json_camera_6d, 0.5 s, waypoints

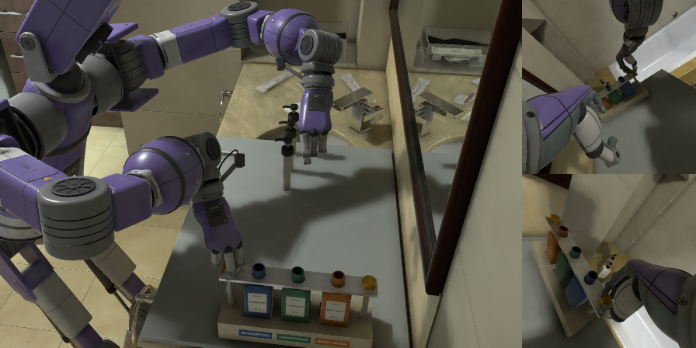R -61 172 1007, 1 80 60, 38 56 -74, 19, tips 15 29 124, 24 63 125, 6 63 125, -11 43 55. L 97 -40 1123, 0 79 61, 9 -61 79, 32, tips 16 -15 109, 16 -79 109, 6 -44 74, -10 -40 66. Base. Camera 921, 0 -80 -60
{"right": {"position": [-0.061, 0.172, 1.007], "rotation": [0.925, -0.233, 0.299, 0.379, 0.555, -0.740], "gripper": 0.019, "thumb": [0.015, 0.029, 0.124], "index": [0.024, 0.063, 0.125], "middle": [0.006, 0.063, 0.125], "ring": [-0.011, 0.043, 0.055]}, "left": {"position": [0.097, -0.040, 1.123], "rotation": [-0.996, -0.052, 0.071, 0.088, -0.606, 0.791], "gripper": 0.032, "thumb": [0.016, -0.015, 0.109], "index": [0.016, -0.079, 0.109], "middle": [0.006, -0.044, 0.074], "ring": [-0.010, -0.040, 0.066]}, "base": [0.000, 0.000, 0.000]}

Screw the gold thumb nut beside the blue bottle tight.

{"right": {"position": [-0.061, 0.170, 1.005], "rotation": [0.848, -0.322, 0.421, 0.530, 0.509, -0.678], "gripper": 0.022, "thumb": [0.015, 0.027, 0.124], "index": [0.024, 0.065, 0.126], "middle": [0.006, 0.065, 0.125], "ring": [-0.011, 0.043, 0.055]}, "left": {"position": [0.097, -0.041, 1.123], "rotation": [-0.996, -0.052, 0.071, 0.088, -0.605, 0.791], "gripper": 0.032, "thumb": [0.016, -0.015, 0.109], "index": [0.015, -0.079, 0.109], "middle": [0.006, -0.044, 0.074], "ring": [-0.010, -0.040, 0.065]}, "base": [0.000, 0.000, 0.000]}
